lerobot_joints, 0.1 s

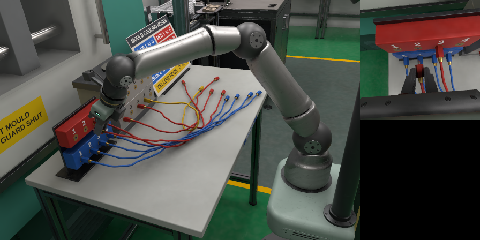R joints -7 29 40 75 -42 63 53, 616 296 154, 50 -1 -87, -2 -100 0, 16. Torso joints 347. Base. Camera 47 943 664, 37 -77 -52, -92 -39 -8
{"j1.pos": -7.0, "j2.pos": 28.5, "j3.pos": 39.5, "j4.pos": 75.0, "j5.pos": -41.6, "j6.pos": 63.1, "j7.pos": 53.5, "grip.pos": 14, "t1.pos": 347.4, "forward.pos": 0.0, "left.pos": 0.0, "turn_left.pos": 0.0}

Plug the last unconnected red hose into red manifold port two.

{"j1.pos": -7.1, "j2.pos": 29.4, "j3.pos": 39.1, "j4.pos": 74.5, "j5.pos": -42.1, "j6.pos": 62.6, "j7.pos": 53.5, "grip.pos": 0, "t1.pos": 347.5, "forward.pos": 0.0, "left.pos": 0.0, "turn_left.pos": 0.0}
